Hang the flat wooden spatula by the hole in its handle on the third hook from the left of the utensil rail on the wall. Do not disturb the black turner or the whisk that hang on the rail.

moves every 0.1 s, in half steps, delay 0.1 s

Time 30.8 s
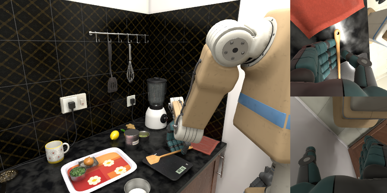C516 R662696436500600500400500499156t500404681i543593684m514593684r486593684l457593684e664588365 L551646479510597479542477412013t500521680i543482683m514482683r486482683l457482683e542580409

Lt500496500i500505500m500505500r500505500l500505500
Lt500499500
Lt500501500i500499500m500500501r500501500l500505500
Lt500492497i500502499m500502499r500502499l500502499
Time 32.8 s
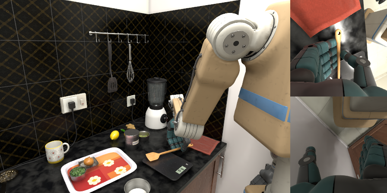C516 R662692436500600499400500499156t500404681i543593684m514593684r486593684l457593684e664584365 L551642479510597479542477412006t500517679i543485683m514485683r486485683l457485683e542577409

L488458526510488509500
L480438540516484512500
L476426548521480515500
L474418549523476516500
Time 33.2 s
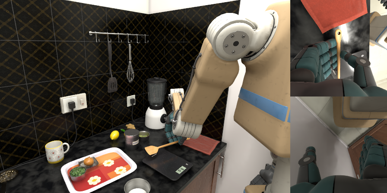C516 R662692436500600500400500499156t500404681i543593684m514593684r486593684l457593684e664584365 L547630487504600492553491416006t500517679i543485683m514485683r486485683l457485683e540576410

L475418545523476514500
L475418543522476511500
L476418541522476511500
L476416539522476511500
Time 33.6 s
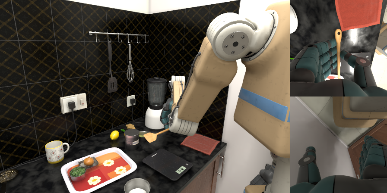C516 R662692436500600500400500499156t500404681i543593684m514593684r486593684l457593684e664584365 L541612498494599509568511427006t500517679i543485683m514485683r486485683l457485683e537573413

R502498499 L475418537522474510500
L475416537524474510500
L475416535524474510500
L476418533523474508500
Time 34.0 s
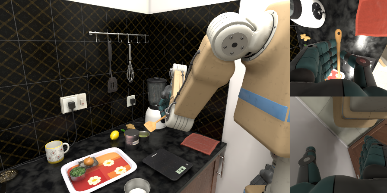C516 R662692436500600500400500499156t500404681i543593684m514593684r486593684l457593684e664584365 L535595507484596525580527446006t500517679i543485683m514485683r486485683l457485683e534570417

L478418532523476506500
L478418530523474506500
L476418529524474504500
L476416529524474504500
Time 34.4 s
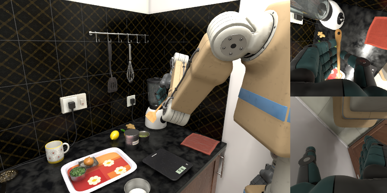C516 R662692436500600500400500499156t500404681i543593684m514593684r486593684l457593684e664584365 L529577514475589537587537468006t500517679i543485683m514485683r486485683l457485683e531566423

L476418529524474504500
L476418529524474502500
L477418527525474500500
L475416527525474500500t500480491i500510496m500510496r500510496l500510496
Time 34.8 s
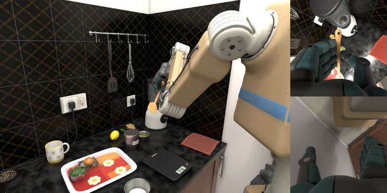C516 R662692436500600500400500499156t500404681i543593684m514593684r486593684l457593684e664584365 L523560521466582547591541494006t500517679i543485683m514485683r486485683l457485683e528560429

L475418527523474499500
L477420525523474499500
L477418525525474498500
L475418525525474498500
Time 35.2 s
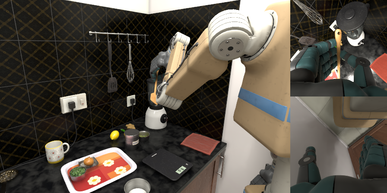C516 R662692436500600500400500499156t500404681i543593684m514593684r486593684l457593684e664584365 L517542527458573553590538519006t500517679i543485683m514485683r486485683l457485683e526552436

L474418524523474497500
L474418524524474495500
L474418523524474495500
L472416522524474495500
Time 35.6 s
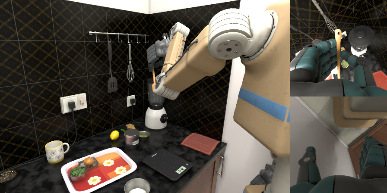C516 R662692436500600500400500499156t500404681i543593684m514593684r486593684l457593684e664584365 L510525533449565556585529543006t500517679i543485683m514485683r486485683l457485683e525543443

L472418522524474495500
L473418520524476493500
L473418518524476493500
L473424516522476493500
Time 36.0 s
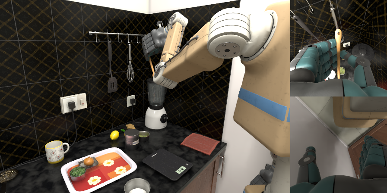C516 R662692436500600500400500499156t500404681i543593684m514593684r486593684l457593684e664584364 L504508539442558556576516563006t500517679i543485683m514485683r486485683l457485683e524531450

L476432513520478495500
L479440509517482496500
L482450506515486496500
L487462503511490497500
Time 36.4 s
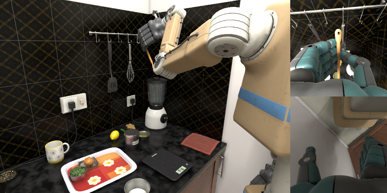C516 R662692436500600500400500499156t500404681i543593684m514593684r486593684l457593684e664584364 L498496542436554555567503574006t500517679i543485683m514485683r486485683l457485683e524522454

L494474501507494498500
L498486500
hold
hold
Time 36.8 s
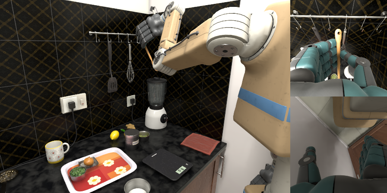C516 R662692436500600500400500499156t500404681i543593684m514593684r486593684l457593684e664584364 L497493542436553555565500576006t500517679i543485683m514485683r486485683l457485683e524520454

hold
Lt500481492
L505496495
hold
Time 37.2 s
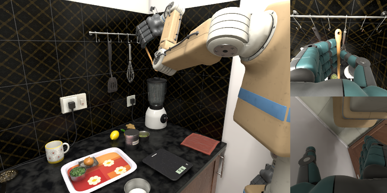C516 R662692436500600500400500499156t500404681i543593684m514593684r486593684l457593684e664584364 L497493542435553555565500576006t500517679i543485683m514485683r486485683l457485683e524520454

L505494495
hold
hold
hold
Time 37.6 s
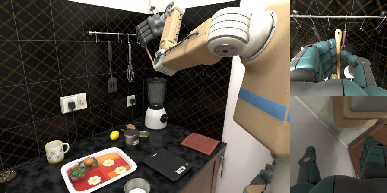C516 R662692436500600500400500499156t500404681i543593684m514593684r486593684l457593684e664584364 L497492542435553555565500576006t500517679i543485683m514485683r486485683l457485683e524520454

L499496498499498494500
L496496501500498484500
L491496502502498476500
L487496501501500471500
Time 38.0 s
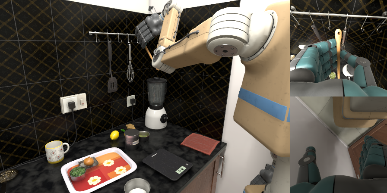C516 R662692436500600500400500499156t500404681i543593684m514593684r486593684l457593684e664584364 L496493543441560554563493577006t500517679i543485683m514485683r486485683l457485683e521516455

L485494503499500469500
L485494503500500467500
L485492503502500467500
L483492502502500467500
